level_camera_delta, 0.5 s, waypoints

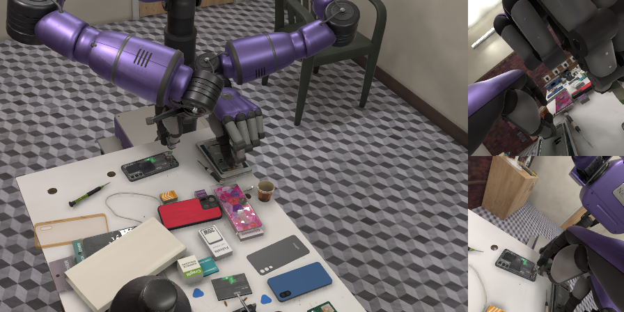R -100 1023 1292, -1 99 12, -40 -12 91, 0, tips 28 72 217, 42 92 220, 10 89 218, -18 75 98, -39 73 89. L 94 1067 1246, 25 78 -57, -31 62 72, 12, tips 29 -54 196, 30 -110 198, 11 -76 130, -17 -70 116, -37 -69 104. Camera 1126, 5 64 77, 100 -8 0

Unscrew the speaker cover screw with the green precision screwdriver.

R500494501500520500500t500508498i498493498m500497499r499500500l501500500 L500500500500500500499t500500500i500500500m500500500r500500500l500500499
